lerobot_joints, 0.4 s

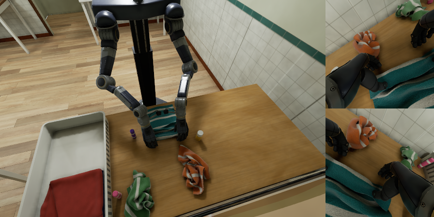R joints 19 49 -75 52 30 -41 47, 639 -76 826, 0 17 -99, 100 0 0, 53, tips 15 13 124, 21 80 125, 4 80 125, -13 81 122, -28 83 109. L joints 17 44 -61 53 24 -44 39, 638 80 825, 0 -18 -98, -100 -1 0, 52, tips 15 -13 125, 21 -80 125, 4 -81 125, -12 -81 121, -28 -83 109. Torso joints 670. Base. Camera 1046 -119 1733, -58 15 -80, 26 97 -1
{"right_j1.pos": 18.7, "right_j2.pos": 49.1, "right_j3.pos": -75.1, "right_j4.pos": 52.3, "right_j5.pos": 29.5, "right_j6.pos": -41.0, "right_j7.pos": 47.3, "right_grip.pos": 55, "right_thumb_x.pos": 14.7, "right_thumb_y.pos": 12.7, "right_thumb_z.pos": 124.3, "right_index_x.pos": 20.9, "right_index_y.pos": 80.4, "right_index_z.pos": 125.3, "right_middle_x.pos": 4.0, "right_middle_y.pos": 80.5, "right_middle_z.pos": 125.1, "right_ring_x.pos": -12.6, "right_ring_y.pos": 80.8, "right_ring_z.pos": 121.9, "right_little_x.pos": -27.6, "right_little_y.pos": 82.7, "right_little_z.pos": 109.5, "left_j1.pos": 16.5, "left_j2.pos": 43.5, "left_j3.pos": -61.3, "left_j4.pos": 52.6, "left_j5.pos": 23.9, "left_j6.pos": -43.5, "left_j7.pos": 39.3, "left_grip.pos": 55, "left_thumb_x.pos": 14.9, "left_thumb_y.pos": -13.0, "left_thumb_z.pos": 124.7, "left_index_x.pos": 20.6, "left_index_y.pos": -80.2, "left_index_z.pos": 125.2, "left_middle_x.pos": 3.7, "left_middle_y.pos": -80.7, "left_middle_z.pos": 125.4, "left_ring_x.pos": -12.2, "left_ring_y.pos": -81.0, "left_ring_z.pos": 121.4, "left_little_x.pos": -27.5, "left_little_y.pos": -83.1, "left_little_z.pos": 109.4, "t1.pos": 670.2, "forward.pos": 0.0, "left.pos": 0.0, "turn_left.pos": 0.0}

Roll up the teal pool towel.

{"right_j1.pos": 14.9, "right_j2.pos": 53.2, "right_j3.pos": -74.4, "right_j4.pos": 45.7, "right_j5.pos": 40.7, "right_j6.pos": -44.0, "right_j7.pos": 41.0, "right_grip.pos": 55, "right_thumb_x.pos": 14.9, "right_thumb_y.pos": 12.6, "right_thumb_z.pos": 124.3, "right_index_x.pos": 20.9, "right_index_y.pos": 80.3, "right_index_z.pos": 125.3, "right_middle_x.pos": 4.1, "right_middle_y.pos": 80.8, "right_middle_z.pos": 124.8, "right_ring_x.pos": -12.5, "right_ring_y.pos": 81.0, "right_ring_z.pos": 121.9, "right_little_x.pos": -27.6, "right_little_y.pos": 82.9, "right_little_z.pos": 109.4, "left_j1.pos": 13.1, "left_j2.pos": 47.6, "left_j3.pos": -59.8, "left_j4.pos": 46.4, "left_j5.pos": 31.9, "left_j6.pos": -46.6, "left_j7.pos": 34.5, "left_grip.pos": 55, "left_thumb_x.pos": 14.8, "left_thumb_y.pos": -13.4, "left_thumb_z.pos": 124.7, "left_index_x.pos": 20.6, "left_index_y.pos": -80.2, "left_index_z.pos": 125.2, "left_middle_x.pos": 3.9, "left_middle_y.pos": -81.5, "left_middle_z.pos": 125.1, "left_ring_x.pos": -12.2, "left_ring_y.pos": -81.0, "left_ring_z.pos": 121.4, "left_little_x.pos": -27.2, "left_little_y.pos": -82.5, "left_little_z.pos": 109.3, "t1.pos": 670.0, "forward.pos": -0.2, "left.pos": 0.1, "turn_left.pos": 0.0}
